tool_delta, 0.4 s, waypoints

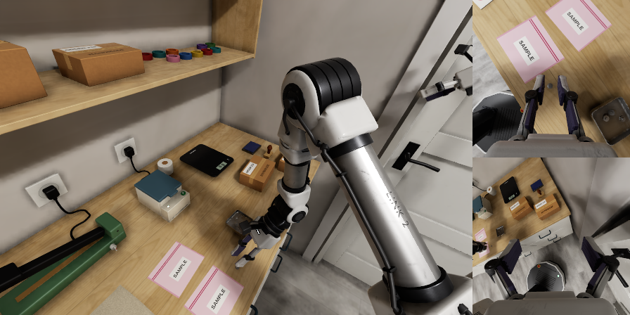R 642 208 678, -54 73 41, 78 26 57, 96. L 66 596 310, -54 81 -23, -39 0 92, 22. Camera 659, 6 61 79, 100 -9 0

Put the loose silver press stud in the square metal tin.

R500500500 L476498534
